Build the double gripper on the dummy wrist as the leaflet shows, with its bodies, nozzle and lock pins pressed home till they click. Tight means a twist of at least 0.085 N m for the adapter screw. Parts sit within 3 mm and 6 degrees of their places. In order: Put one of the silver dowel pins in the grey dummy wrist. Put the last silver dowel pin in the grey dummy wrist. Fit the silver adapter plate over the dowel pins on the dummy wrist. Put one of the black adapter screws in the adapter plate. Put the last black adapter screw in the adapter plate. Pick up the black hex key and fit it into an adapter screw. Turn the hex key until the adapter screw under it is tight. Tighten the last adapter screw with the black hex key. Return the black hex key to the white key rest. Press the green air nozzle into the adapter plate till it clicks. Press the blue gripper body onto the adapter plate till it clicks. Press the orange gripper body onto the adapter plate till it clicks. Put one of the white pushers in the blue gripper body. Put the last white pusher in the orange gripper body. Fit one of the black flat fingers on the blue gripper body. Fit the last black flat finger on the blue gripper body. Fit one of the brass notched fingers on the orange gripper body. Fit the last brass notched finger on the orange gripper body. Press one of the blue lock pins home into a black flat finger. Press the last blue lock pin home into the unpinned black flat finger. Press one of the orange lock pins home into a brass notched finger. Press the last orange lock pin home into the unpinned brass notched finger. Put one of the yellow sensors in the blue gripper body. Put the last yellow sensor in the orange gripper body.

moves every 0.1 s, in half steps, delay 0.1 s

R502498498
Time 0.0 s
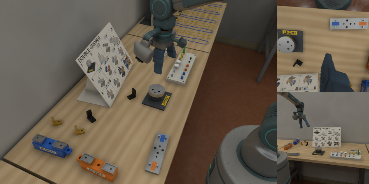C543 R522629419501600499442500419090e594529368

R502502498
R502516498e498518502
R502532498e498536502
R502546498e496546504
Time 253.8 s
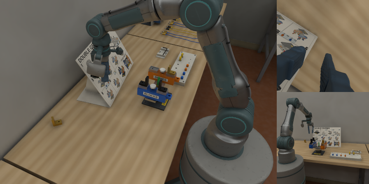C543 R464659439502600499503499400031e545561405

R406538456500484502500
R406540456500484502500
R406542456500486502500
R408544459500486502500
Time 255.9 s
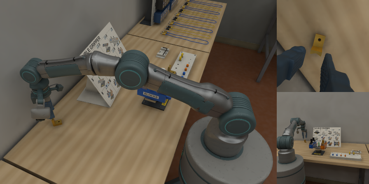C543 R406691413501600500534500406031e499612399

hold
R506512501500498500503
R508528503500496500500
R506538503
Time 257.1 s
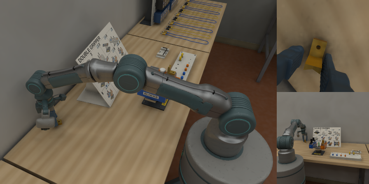C543 R406706413501600500536500407034e497616400

hold
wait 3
R504498500500500500466
hold
hold
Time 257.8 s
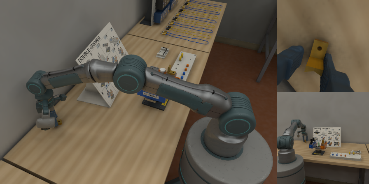C543 R406707414501600500536500407034e497617400

hold
hold
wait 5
R504494498
hold
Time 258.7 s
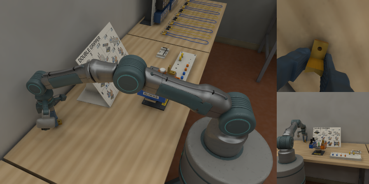C543 R406707414501600500536500407023e497617400

hold
hold
R504484500
R506470501
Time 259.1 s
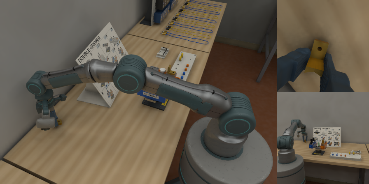C543 R406707414501600500536500407023e497617400

R510448505500506500500
R519430510500514500500
R536410520500530500500
R555404530500546500500
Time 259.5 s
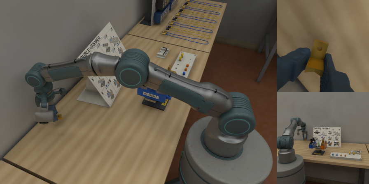C543 R408696415501600500529500404023e499611400

R570408541500560500500
R580418546500568500500
R584428549500572498500
R584434549500574498500
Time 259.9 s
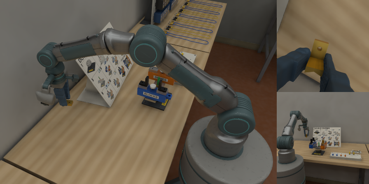C543 R423678423500600500485500401023e511591403

R584442549500574498500
R584448549500572500500
R584452549500572500500
R584456549500574498500
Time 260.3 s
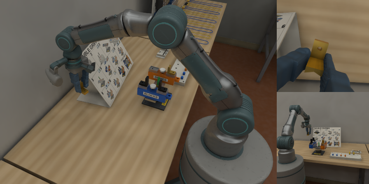C543 R441666435499600500432499427023e529573407

R584460547500574498500
R582462548500572498500
R584464549500572498500
R584466549500572498500
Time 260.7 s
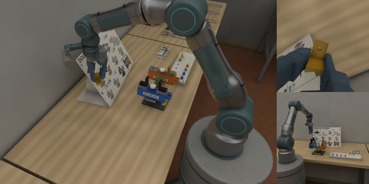C543 R458658445500600500404500472023e541564408

R582470548500572500500
R582472546500572500500
R582474546500574498500
R582476546500574498500
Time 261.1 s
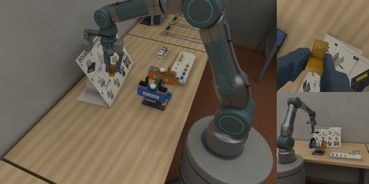C543 R473654454500600499402500518023e550560409

R582480548500572498500
R582482546500572498500
R582486546500572498500
R582488546500572498500
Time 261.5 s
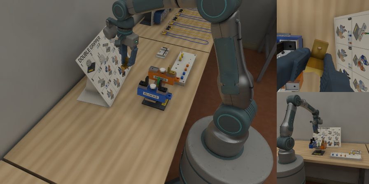C543 R492650465500600499430501571023e562555409

R582492546500572498500
R580496546502572498500
R580502546502572498500
R580506546500572500500
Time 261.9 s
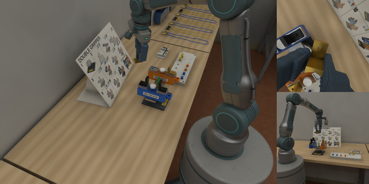C543 R506649474500600499469501595023e568553410

R582518546500572500500
R580530544500570498500
R570550539500562498500
R555566532502552498500
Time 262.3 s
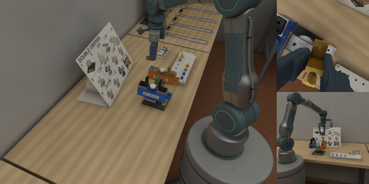C543 R524656485499600499525502597023e573553414

R534568517502532498500
R514554503
R502528498
hold
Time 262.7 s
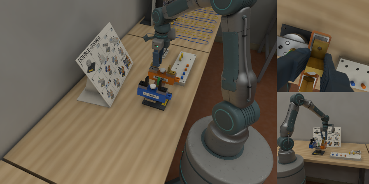C543 R529668488500600499539500592023e572555418

R500496496500500500500
hold
R500498498
hold
hold
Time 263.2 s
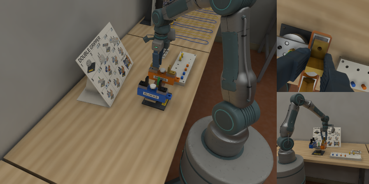C543 R529668488500600499539500592023e572555419

R498496496
R498498496
R498498496
hold
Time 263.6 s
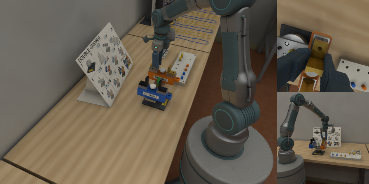C543 R528668488500600499539500592023e572555419

hold
R500504498
R500512498
R500514498
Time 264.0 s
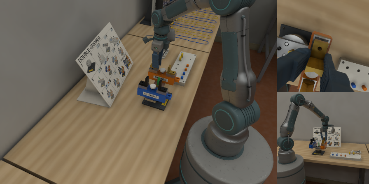C543 R528670488500600499539501592023e571556420

R500508496
R500504496
R500504496
hold
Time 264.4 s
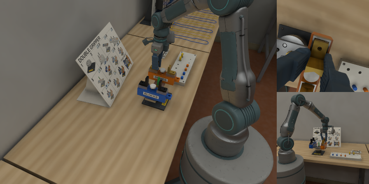C543 R528672488500600499539500592023e571556420

hold
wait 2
R500498498500500500510
R500498498500500500508
hold
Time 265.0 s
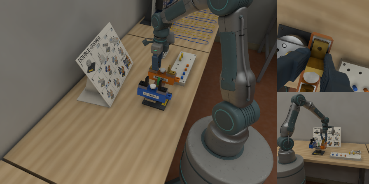C543 R528672488500600499539501592024e571556420

hold
hold
R502498498
R502498500
R502496500
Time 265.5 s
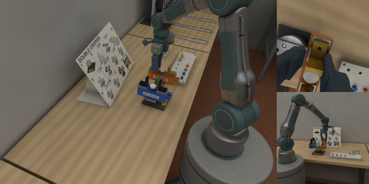C543 R528673488500600499539501592031e570556421

hold
hold
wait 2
R500484498
R500470498
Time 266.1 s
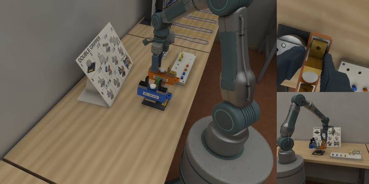C543 R528672488501600499539501592031e571556420

R502454496
R502442498
R508430501502490502500
R518430506502478502500
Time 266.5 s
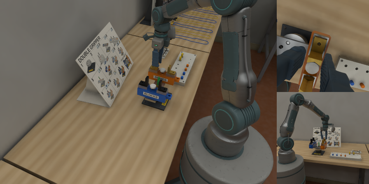C543 R529662488500600499538500592031e574554416

R535448514504460504500
R548474519505444507500
R556500524507436509500
R558518524507434509500
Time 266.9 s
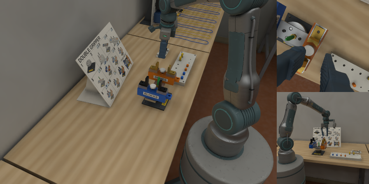C543 R535654491496600501513499599031e578552413

R558532524509434507500
R558538524511434507500
R556544524513432507500
R558550524516432506500
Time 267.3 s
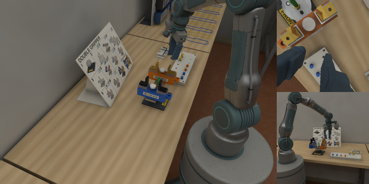C543 R547660497488599504466493594031e582552415

R558558524518434504500
R556564522518436504500
R552568521516438504500
R548570519516444504500
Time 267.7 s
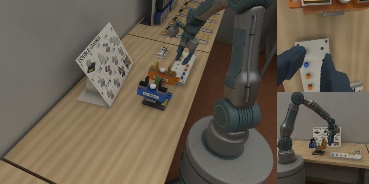C543 R558672502481598507427481566031e586554421

R535562514512460501500
R521546506508476501500
R510524501504488500500
hold
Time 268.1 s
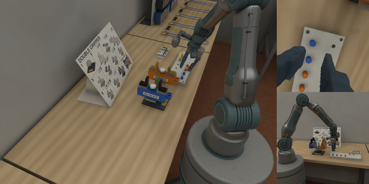C543 R566686506476597509411474538031e589559432

hold
hold
hold
R495512489502500500490
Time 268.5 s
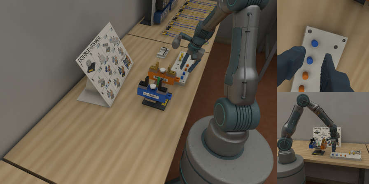C543 R566687506476597509411474537031e589559432

R492528481
R495538485
R499538494
R500536498
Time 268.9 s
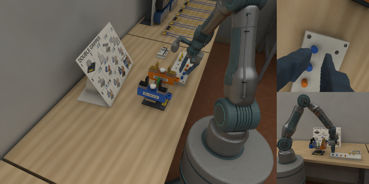C543 R565693504476596509411474537021e588561435

R500532496
R500526496
R500520496
R502514496
